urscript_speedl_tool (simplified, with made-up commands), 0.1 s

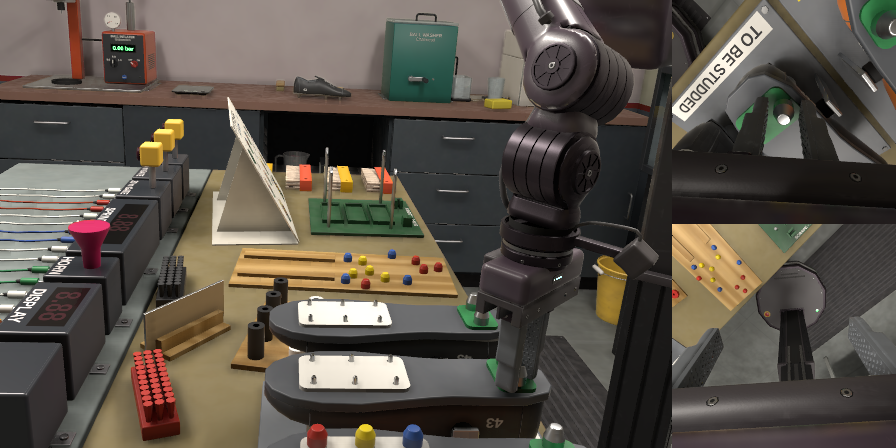R 226 -103 1370, 0 100 0, 58 0 81, 110. L 195 334 571, 0 100 0, -70 0 -71, 27. Base. Camera 487, 2 32 95, 100 -5 0

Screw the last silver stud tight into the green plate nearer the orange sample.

right: speedl(in_tool([0.000, 0.000, 0.000, 0.00, 0.00, 0.00]), a=5)
right: rq_move(0)
left: speedl(in_tool([0.000, 0.000, 0.000, 0.00, 0.01, -2.01]), a=5)
left: rq_move(193)
set_base([0.000, 0.000, 0.00])
